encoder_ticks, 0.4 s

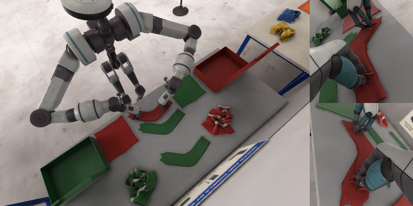R joints 68 64 -81 136 36 -50 33, 453 -123 846, -1 -1 -100, 67 74 -1, 0, tips 20 51 153, 30 61 154, 6 64 154. L joints 70 57 -74 119 76 -50 -23, 525 110 844, 0 1 -100, -20 98 1, 0, tips 21 -47 154, 30 -66 156, 6 -64 153. Torso joints 500. Base. Camera 948 -192 1988, -38 20 -90, 59 80 -7
2816,2776,1122,3590,2462,1476,2423,0,20,51,153,30,61,154,6,64,154,2845,2694,1204,3404,2911,1482,1782,0,21,-47,154,30,-66,156,6,-64,153,500,0,0,2048

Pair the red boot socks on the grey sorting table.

2813,2785,1122,3594,2461,1482,2421,55,21,19,153,29,100,153,6,94,154,2843,2702,1206,3406,2917,1484,1775,59,21,-18,153,29,-102,153,6,-95,154,500,0,0,2048
